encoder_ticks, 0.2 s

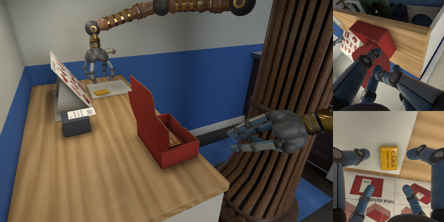R joints 58 89 -110 57 101 -73 -58, 756 -661 974, 0 0 -100, 58 82 0, 110, tips 0 -65 179, 64 0 179, 0 65 179, -65 0 179. L joints 92 91 -132 136 53 -6 5, 492 246 994, 50 -65 -57, -35 46 -82, 0, tips 0 -29 159, 32 -5 189, -1 -37 190, -32 -3 189. Torso joints 415. Base. Camera 950 608 1382, -41 -79 -46, -89 46 1
2710,3064,799,2692,3195,1222,1389,110,0,-65,179,64,0,179,0,65,179,-65,0,179,3089,3084,544,3599,2646,1978,2100,0,0,-29,159,32,-5,189,-1,-37,190,-32,-3,189,415,0,0,2048

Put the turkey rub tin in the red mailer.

2688,3027,780,2649,3190,1249,1367,111,0,-65,179,65,0,179,0,66,179,-65,0,178,3088,3081,543,3596,2645,1978,2099,0,0,-30,158,32,-5,189,-1,-34,190,-32,-3,190,417,0,0,2048
